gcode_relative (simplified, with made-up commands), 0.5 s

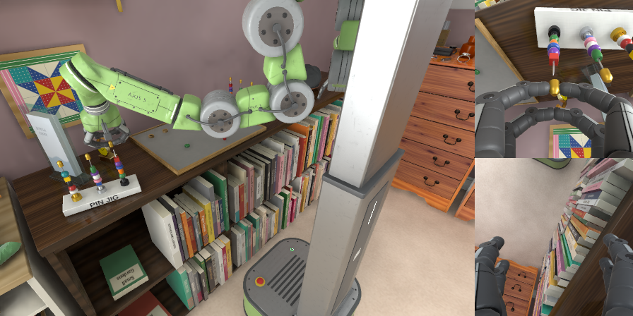R 252 -524 86, 0 -1 -100, 91 41 0, 126, tips 18 -74 147, 18 74 147, -18 74 147, -18 -74 147. L 454 480 177, 45 -12 -88, 26 97 0, 8, tips 18 12 130, 18 -12 130, -18 -5 130, -18 6 130. Base. Camera -303 665 549, 61 -57 -55, -69 -72 -3

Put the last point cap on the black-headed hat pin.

T1 G91 G1 X0.0 Y-0.3 Z-0.2
T2 G91 G1 X0.9 Y-1.2 Z-0.4 A0.0 B0.0 C0.0 S0.0
